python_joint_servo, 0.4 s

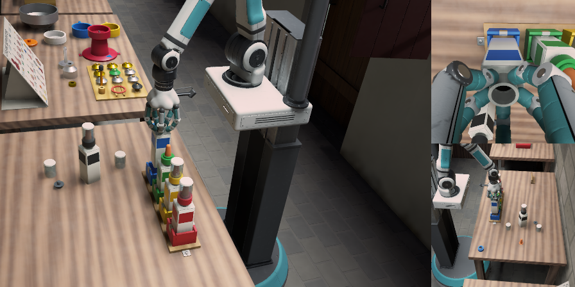R joints -15 5 142 0 33 -21, 371 84 236, 0 0 -100, 80 60 0, 26, tips 0 -22 146, 21 -7 146, 13 17 146, -12 17 147, -20 -6 146. Torso joints 771. Base. Camera 737 1358 1093, -34 -75 -56, -94 34 11
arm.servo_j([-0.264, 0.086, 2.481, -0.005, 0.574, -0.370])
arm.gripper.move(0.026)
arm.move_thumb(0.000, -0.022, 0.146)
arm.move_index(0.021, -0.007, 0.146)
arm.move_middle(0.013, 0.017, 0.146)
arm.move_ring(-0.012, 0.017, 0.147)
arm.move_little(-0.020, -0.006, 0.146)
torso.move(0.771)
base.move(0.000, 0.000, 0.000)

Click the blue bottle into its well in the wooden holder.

arm.servo_j([-0.262, 0.104, 2.479, 0.003, 0.560, -0.376])
arm.gripper.move(0.012)
arm.move_thumb(0.000, 0.000, 0.133)
arm.move_index(-0.009, 0.000, 0.126)
arm.move_middle(-0.007, -0.009, 0.124)
arm.move_ring(0.006, -0.010, 0.125)
arm.move_little(0.011, 0.005, 0.125)
